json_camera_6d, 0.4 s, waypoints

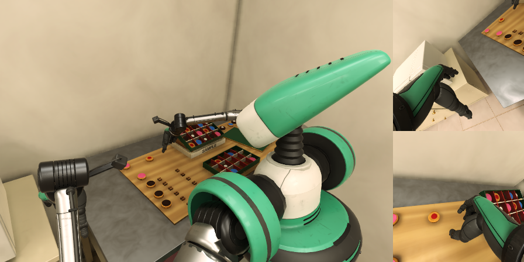R -165 79 1145, -35 85 39, -13 -45 88, 31, tips 15 15 125, 15 78 125, 7 43 74, -9 40 66, -22 39 60. L -286 202 544, -6 89 45, 65 38 -66, 96, tips 15 12 123, 21 -106 124, 4 -106 125, -13 -107 122, -28 -104 102. Base. Camera 689, 6 -89 -45
{"right": {"position": [-0.165, 0.079, 1.145], "rotation": [-0.930, -0.255, -0.266, -0.128, -0.452, 0.883], "gripper": 0.031, "thumb": [0.015, 0.015, 0.125], "index": [0.015, 0.078, 0.125], "middle": [0.007, 0.043, 0.074], "ring": [-0.009, 0.040, 0.066], "little": [-0.022, 0.039, 0.060]}, "left": {"position": [-0.286, 0.202, 0.544], "rotation": [0.760, -0.254, 0.598, 0.647, 0.377, -0.663], "gripper": 0.096, "thumb": [0.015, 0.012, 0.123], "index": [0.021, -0.106, 0.124], "middle": [0.004, -0.106, 0.125], "ring": [-0.013, -0.107, 0.122], "little": [-0.028, -0.104, 0.102]}, "base": [0.000, 0.000, 0.000]}

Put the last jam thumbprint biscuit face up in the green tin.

{"right": {"position": [-0.230, 0.110, 1.164], "rotation": [-0.875, -0.286, -0.390, -0.233, -0.457, 0.858], "gripper": 0.031, "thumb": [0.015, 0.014, 0.125], "index": [0.015, 0.079, 0.125], "middle": [0.007, 0.044, 0.074], "ring": [-0.009, 0.040, 0.066], "little": [-0.021, 0.039, 0.060]}, "left": {"position": [-0.286, 0.202, 0.544], "rotation": [0.760, -0.254, 0.598, 0.647, 0.377, -0.663], "gripper": 0.096, "thumb": [0.015, 0.012, 0.123], "index": [0.021, -0.106, 0.124], "middle": [0.004, -0.106, 0.125], "ring": [-0.013, -0.107, 0.122], "little": [-0.028, -0.104, 0.102]}, "base": [0.000, 0.000, 0.000]}
